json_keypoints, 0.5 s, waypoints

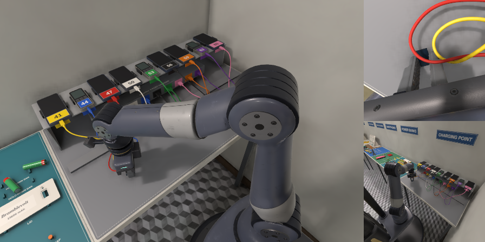R 430 211 12, 0 0 -100, 88 -48 0, 17. Base. Camera 59 309 597, 52 -44 -73, -66 -75 -2
{"arm": {"points": [430.1, 211.3, 132.2, 413.3, 220.4, 12.2, 446.2, 202.5, 12.1]}, "base": [0.0, 0.0, 0.000]}

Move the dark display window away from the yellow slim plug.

{"arm": {"points": [411.0, 219.0, 152.1, 395.8, 229.8, 32.3, 424.0, 209.8, 31.9]}, "base": [0.2, 0.0, -0.001]}
